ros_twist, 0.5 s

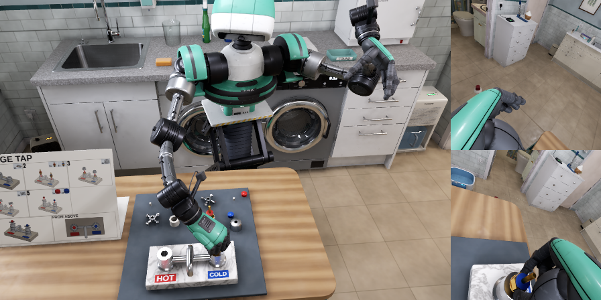R 656 -280 112, -6 7 -100, 71 71 0, 11, tips 15 27 124, 17 61 125, 6 45 62, -10 43 56, -22 42 51. L 524 191 481, 43 -65 -63, -72 -67 19, 96, tips 15 12 123, 21 -106 124, 4 -106 125, -13 -107 122, -28 -104 102. Base. Camera 1210 -414 923, -75 22 -63, 28 96 -1

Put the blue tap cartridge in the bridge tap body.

right_twist: {linear: {x: 0.001, y: -0.003, z: -0.002}, angular: {x: -0.02, y: 0.00, z: -0.92}}
right_gripper: {position: 0.000}
right_thumb: {thumb_x: 0.001, thumb_y: 0.012, thumb_z: -0.007}
right_index: {index_x: 0.001, index_y: -0.012, index_z: -0.010}
right_middle: {middle_x: 0.000, middle_y: 0.000, middle_z: 0.000}
right_ring: {ring_x: 0.000, ring_y: 0.000, ring_z: 0.000}
right_little: {little_x: 0.000, little_y: 0.000, little_z: 0.000}
left_twist: {linear: {x: 0.000, y: 0.000, z: 0.000}, angular: {x: 0.00, y: 0.00, z: 0.00}}
left_gripper: {position: 0.096}
left_thumb: {thumb_x: 0.000, thumb_y: 0.000, thumb_z: 0.000}
left_index: {index_x: 0.000, index_y: 0.000, index_z: 0.000}
left_middle: {middle_x: 0.000, middle_y: 0.000, middle_z: 0.000}
left_ring: {ring_x: 0.000, ring_y: 0.000, ring_z: 0.000}
left_little: {little_x: 0.000, little_y: 0.000, little_z: 0.000}
cmd_vel: {linear: {x: 0.000, y: 0.000}, angular: {z: 0.000}}
